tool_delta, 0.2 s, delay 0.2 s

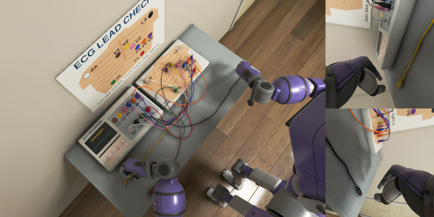R 391 978 497, 43 66 61, -78 -7 63, 6, tips 15 32 124, 15 62 125, 7 44 74, -10 40 66. L -162 978 -5, -51 66 -54, 77 8 -63, 7, tips 15 -31 124, 15 -62 126, 7 -44 74, -10 -40 66. Base. Camera 1054, -1 96 29, 100 1 0

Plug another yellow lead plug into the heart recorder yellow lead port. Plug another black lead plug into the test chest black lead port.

R511494512499486501499t499500500i500500500m500500500r500500499 L510506514501487500499t499500500i500500500m500500499r500500500 B500500500
